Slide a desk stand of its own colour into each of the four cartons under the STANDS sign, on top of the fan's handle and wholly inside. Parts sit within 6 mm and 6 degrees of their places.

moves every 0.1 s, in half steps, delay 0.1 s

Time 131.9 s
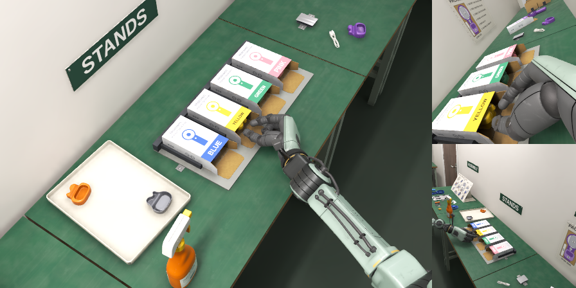C554 R517743437424544548554500584004t520539649i521573650m508552590r487549580e589704311

R494500504500498500500
R488500509
R485500511
R488502507
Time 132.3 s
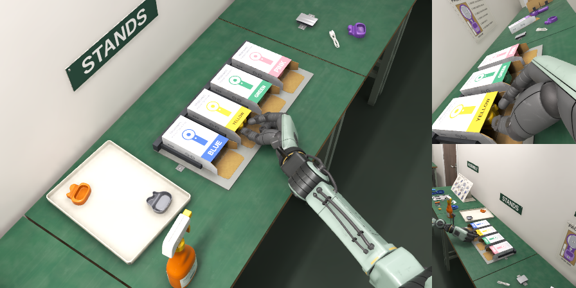C554 R515743438423543548553500585005t520539649i521574650m508553590r487548580e588704312

R488500507
R490498506
R492500504
hold
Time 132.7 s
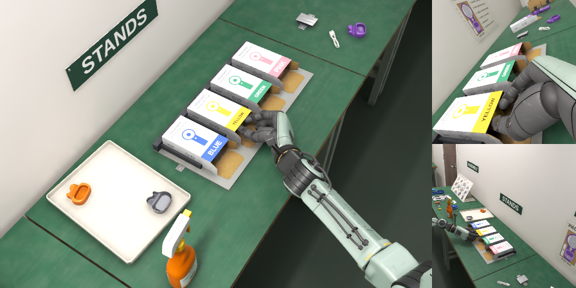C554 R513743440424544548553500585005t520539649i521573650m508553590r487548580e586704314

R496500502
hold
Ri499500501
hold
R498502500
